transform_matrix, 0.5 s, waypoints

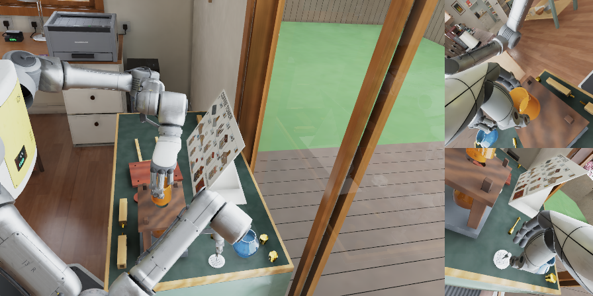R 643 -213 86, 0 0 -100, 22 98 0, 28, tips 15 28 134, 26 73 135, 7 73 135, -11 43 72. L 487 -89 213, 0 0 -100, 26 97 0, 50, tips 13 -16 134, 25 -82 135, 7 -83 136, -11 -47 60. Base. Camera 452 -827 866, 22 79 -57, 97 -21 9
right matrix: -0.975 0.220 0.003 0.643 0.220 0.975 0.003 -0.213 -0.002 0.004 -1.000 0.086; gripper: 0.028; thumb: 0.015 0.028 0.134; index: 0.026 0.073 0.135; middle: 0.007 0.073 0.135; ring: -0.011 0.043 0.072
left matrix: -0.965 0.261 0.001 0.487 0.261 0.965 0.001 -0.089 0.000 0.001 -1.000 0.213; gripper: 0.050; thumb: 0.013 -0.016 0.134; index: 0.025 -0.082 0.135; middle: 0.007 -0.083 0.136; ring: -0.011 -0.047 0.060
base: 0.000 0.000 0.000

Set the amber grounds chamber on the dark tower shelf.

right matrix: -0.975 0.222 -0.005 0.643 0.222 0.975 0.012 -0.212 0.008 0.010 -1.000 0.086; thumb: 0.015 0.029 0.134; ring: -0.011 0.044 0.071
left matrix: -0.965 0.261 0.001 0.487 0.261 0.965 0.001 -0.089 -0.001 0.001 -1.000 0.207; gripper: 0.035; thumb: 0.014 -0.038 0.131; index: 0.025 -0.072 0.134; middle: 0.007 -0.072 0.133
